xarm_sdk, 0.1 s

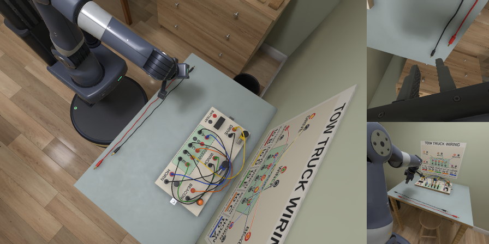R 491 176 167, 2 51 -86, -83 -47 -30, 28. Base. Camera 708 -175 831, -13 29 -95, 80 59 7
arm.set_servo_cartesian([490.5, 176.2, 166.6, -160.5, 24.4, -51.9])
arm.set_gripper_position(219)
base.move(0.0, 0.0, 0.0)

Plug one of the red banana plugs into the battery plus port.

arm.set_servo_cartesian([455.1, 204.4, 160.0, -163.4, 36.3, -61.6])
